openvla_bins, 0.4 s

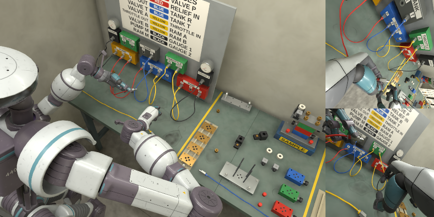R -48 59 1358, 20 28 94, 56 -82 12, 19, tips 24 31 133, 25 86 135, 9 55 93. L -174 -97 1351, 82 55 -17, -11 -15 -98, 1, tips 21 -42 153, 24 -72 155, 9 -56 79. Base. Camera 2067, 2 -59 -80

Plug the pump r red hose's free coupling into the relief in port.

131 135 131 120 133 139 42 128 128 128 128 128 128 128 128 128 114 85 122 139 82 94 0 128 128 128 128 128 128 128 128 128 128 128 128
